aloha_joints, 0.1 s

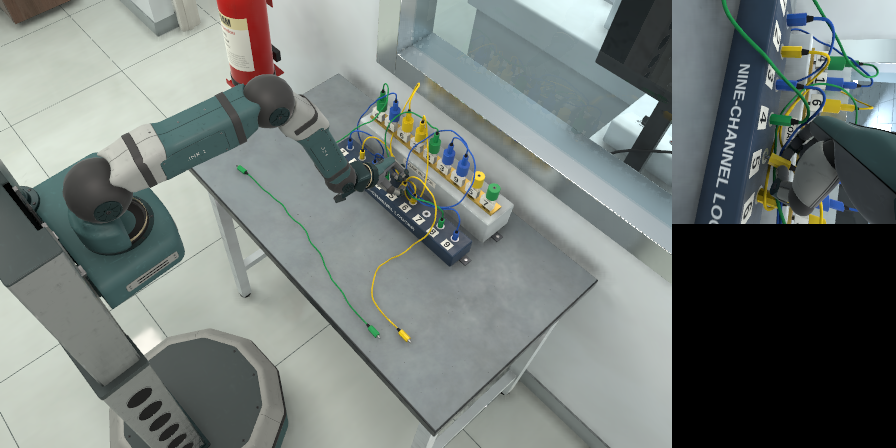R joints 12 76 84 -42 -60, 722 -168 871, 43 -63 -64, 85 52 6, 1, tips 16 35 106, 18 57 108, 7 45 63. Torso joints 805. Base. Camera -70 -766 2125, 38 42 -82, 73 -68 -1
[0.217, 1.335, 1.468, -0.734, -1.050, 0.01, 0.016, 0.035, 0.106, 0.018, 0.057, 0.108, 0.007, 0.045, 0.063, 0.805, 0.000, 0.000, 0.000]

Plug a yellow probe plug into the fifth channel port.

[0.216, 1.345, 1.471, -0.755, -1.031, 0.00, 0.019, 0.049, 0.099, 0.021, 0.044, 0.101, 0.007, 0.045, 0.062, 0.805, 0.000, 0.000, 0.000]
